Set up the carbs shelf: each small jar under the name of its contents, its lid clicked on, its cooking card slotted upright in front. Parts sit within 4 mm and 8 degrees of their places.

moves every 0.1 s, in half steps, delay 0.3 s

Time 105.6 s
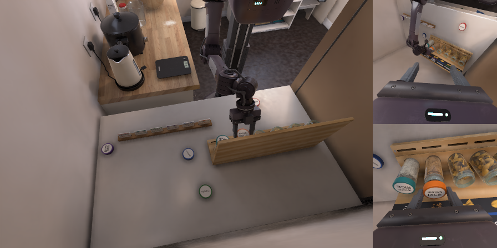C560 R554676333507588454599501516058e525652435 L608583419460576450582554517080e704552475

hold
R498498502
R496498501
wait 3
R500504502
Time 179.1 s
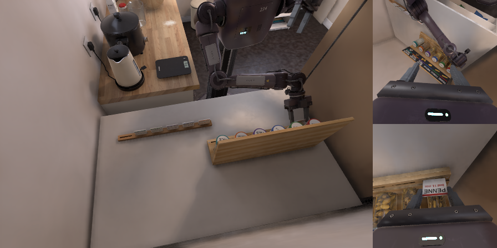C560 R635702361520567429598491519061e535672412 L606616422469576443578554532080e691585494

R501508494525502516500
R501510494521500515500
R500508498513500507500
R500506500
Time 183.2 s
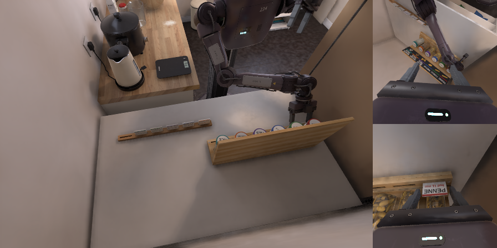C560 R636705359510582443599500516075e546674419 L606616422469576443578555532080e691585494

hold
hold
hold
hold
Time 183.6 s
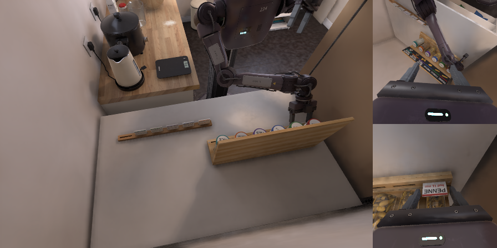C560 R636705359510582443599500516075e546674419 L606616422469576443578555532080e691585494

hold
hold
R496490507
R493480513
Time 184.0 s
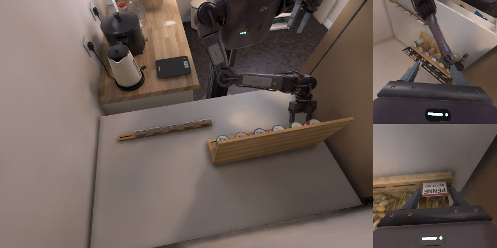C560 R636705359510582443599500516075e546674419 L606616422469576443578555532080e691585494

R486466516
R478450516498500500500
R465436511494498499500
R450426504492498498500
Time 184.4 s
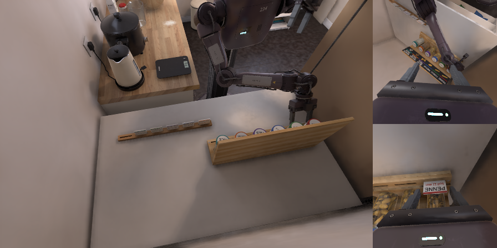C560 R635702361510582443599500517075e545675419 L606616422469576443578555532080e691585494

R438420493492500498500
R430420485492500500500e479508502
R425420480490500500500e479508502
R423422479488502497500e477508501
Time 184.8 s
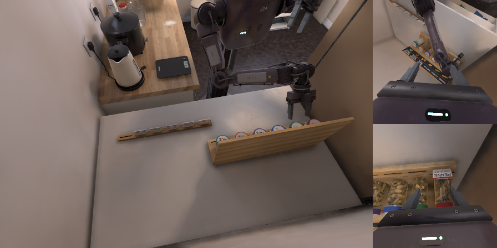C560 R627688362511579440598499518075e541677419 L606616422469576443578555531080e691585494

R419426479488502497500
R417428476488500499500
R415432476488502499500
R414436473488504497500
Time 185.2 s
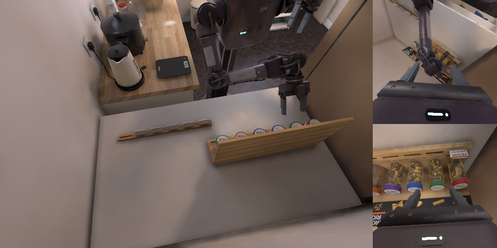C560 R610670358512574433598499518075e535680420 L606616422469576443578555531080e691585494

R410442473488502497500
R406448472488502499500
R403454473488504499500
R401458473488504499500
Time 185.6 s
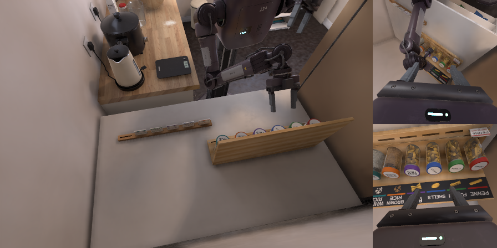C560 R591655351513567427599499517075e530682421 L606616422469576443578555531080e691585494

R398466472488504499500
R398474472490504498500
R395480474490506498500e501512516
R394488477490506500500
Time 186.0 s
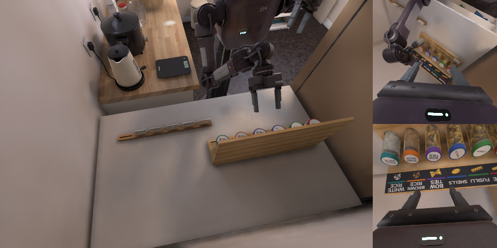C560 R570646345512560421599500515075e527684423 L606616422469576443578555531080e691585494

R394496479492504500500
R392502481494504499500
R393510485496504499500
R394518488496504501500
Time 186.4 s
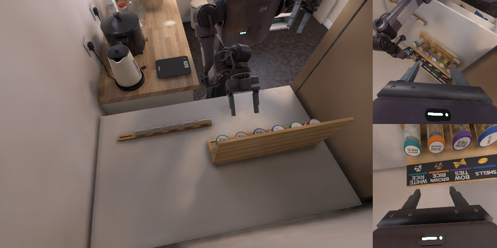C560 R546643338510555417599500511075e527687428 L606616422469576443578554532080e691585494

R395524492498504502500
R394528498502504500500
R395532502
R399536505504504501500
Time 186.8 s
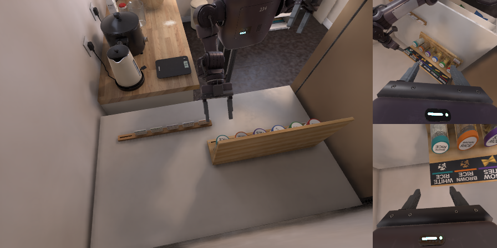C560 R523646335508552415600500509075e536687431 L606616422470576443578554532080e691585494

R400542509506504501500
R401544514508502500500
R404546518510500500500
R403548522512500501500
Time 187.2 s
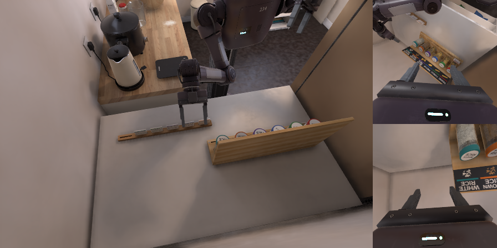C560 R500654335506554416600500507075e546681427 L606616422469576443578554532080e691585494

R404550529512500501500
R407552533514498501500e453482461
R410552536516498501500e441490469
R412552538516498501500
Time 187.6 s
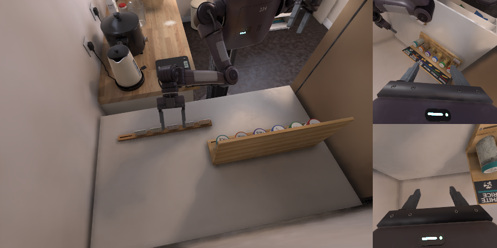C560 R478666339506561421600500508075e546672417 L606616422469576443578554532080e691585494

R413552543518496502500
R415552545520496504500
R416554550520496504500
R419552552520496502500
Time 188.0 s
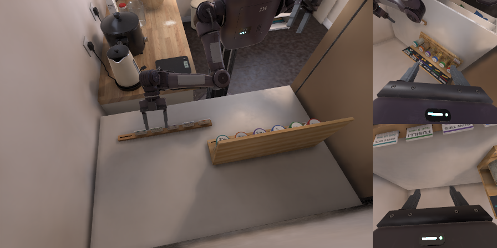C560 R458678346508570429599499510075e534669409 L606616422470576443578554531080e691585494

R428546550518496502500
R439540544516496503500
R458528534514498503500
R475514521508498502500
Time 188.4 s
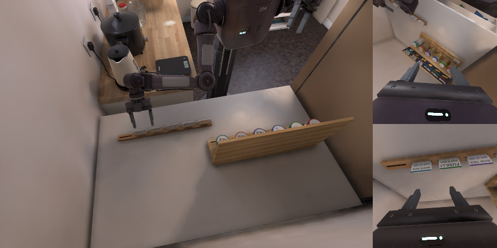C560 R439690356509580440599500514075e517671409 L605616422470576443578554531080e691585494

R489504512
R499500506502500500500
hold
hold
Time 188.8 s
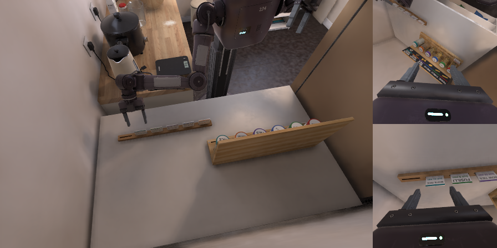C560 R431696362509584447599500516075e507674412 L605616422470576443578554531080e691585494

hold
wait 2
R503496503
hold
R503498503
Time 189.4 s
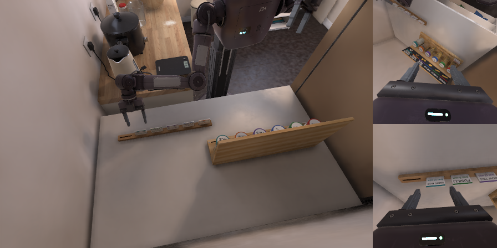C560 R431696363509585448599499516075e506674413 L605616422470576443578554532080e691585494

hold
hold
R503510495
R505524485
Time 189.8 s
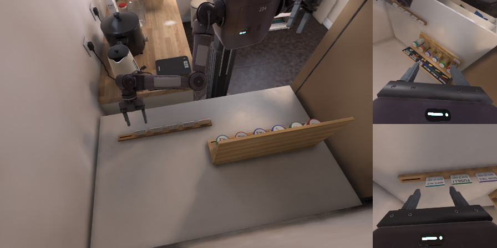C560 R431696363509585448599500516075e506674413 L605616422470576443578554532080e691585494

R507538477
R508544473
R507536479
R504520489
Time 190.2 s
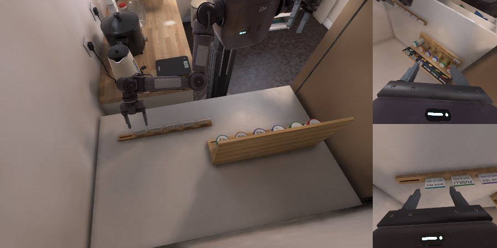C560 R432700360509585448599500516075e507675414 L605616422470576443578554532080e691585494

R503506497498500502500
hold
hold
R499498504500500500482
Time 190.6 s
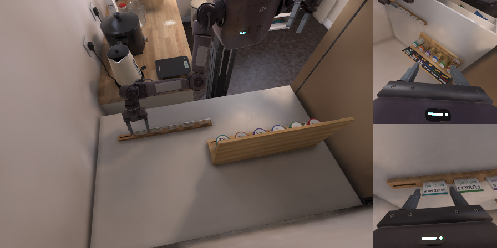C560 R432707356509585448599500516075e506678417 L605616422470577443578554532080e691585494

hold
R502498502
hold
hold
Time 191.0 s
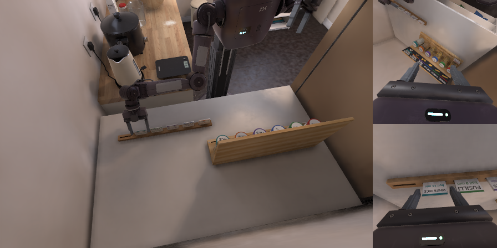C560 R432707356509585447599500516075e506679417 L605616422470576443578554532080e691585494

hold
hold
R502496502500500500495
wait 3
R500492502
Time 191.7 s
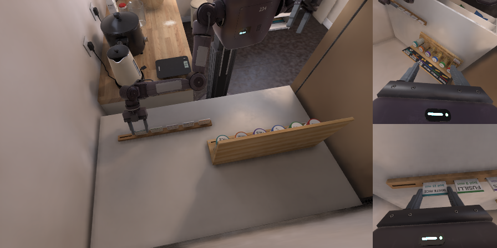C560 R433707356509585448599500516061e506679417 L605616422470576443578554532080e691585494

R502484502
R506472499498500500500
R514464493496500499500
R528458482492500500500
R545456471488500499500
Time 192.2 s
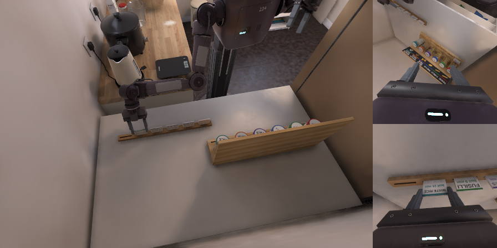C560 R433705356509585448599500516061e506678417 L605616422470576443578554532080e691585494

R566458459484502497500
R580462452482502496500
R590466454482500498500
R595466457484500499500
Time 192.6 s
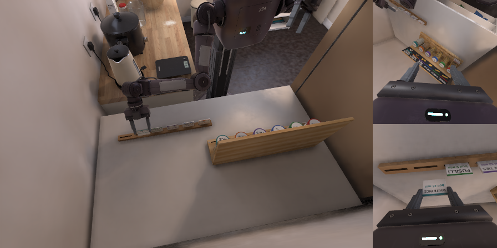C560 R440696350509581441599500516061e512676413 L605616422470576443578554532080e691585494

R597466459488502497500
R596466461490502498500
R597466466490502498500
R597466468492500498500
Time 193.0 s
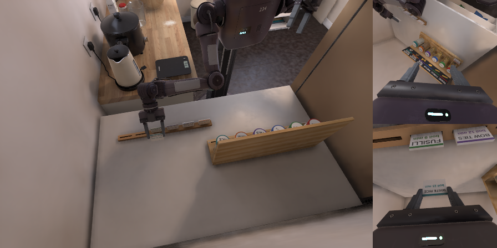C560 R461689339510573432599500515061e528675413 L606616422470577443578554532080e691585494

R595464467494500499500
R591462466494502499500
R580466472
R564470477
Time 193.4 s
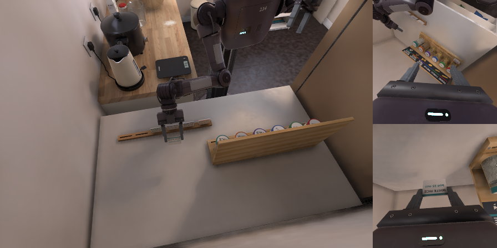C560 R482681331510569428599500513061e539679421 L606616422470576443578554532080e691585494

R545478483498500500500
R526486491
R513492497
hold
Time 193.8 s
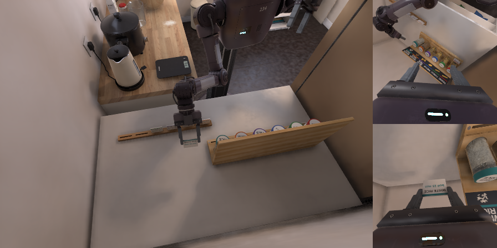C560 R499674325509567426599500512061e537685427 L606616422470576443578554532080e691585494

hold
hold
hold
hold
R496498501
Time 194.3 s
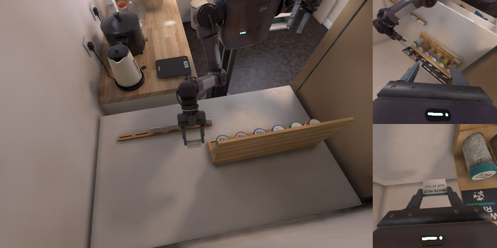C560 R502673324509567426599500512061e535686428 L606616422470576443578554532080e691585494

hold
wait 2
B497502496
B489509484
B478519469
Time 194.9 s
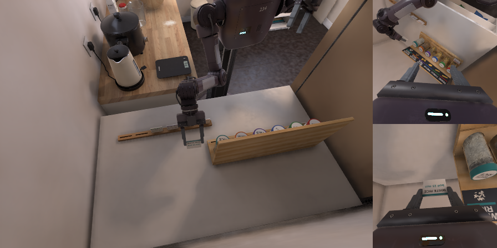C560 R501673324509567426599500512061e535685428 L606616422470576443578554532080e691585494

R501492513 B469529455
B462535446
B458538441
B459538441
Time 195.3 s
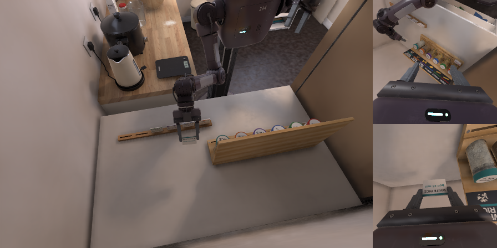C560 R497674329506567426600500509061e535685435 L604616423468577445579554529080e693585494

B464535446
B470528455
B479519469
B491509485
